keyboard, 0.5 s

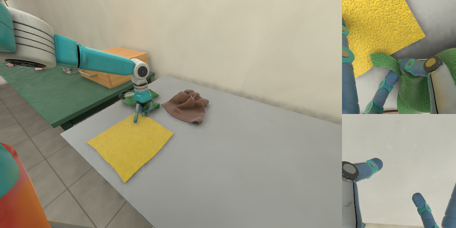R 381 147 50, 0 100 0, -29 0 96, 60, tips 0 -37 124, 96 0 109, 0 36 123, -92 0 112. L -133 390 484, -1 100 0, -93 -1 38, 6, tips 0 12 121, 84 0 118, 0 -7 119, -76 0 121. Base. Head 34 40. Camera 406, 0 65 76, 100 0 0

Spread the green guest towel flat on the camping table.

R> x1 L> a1 r11 w2 x6 index 0 0 -1
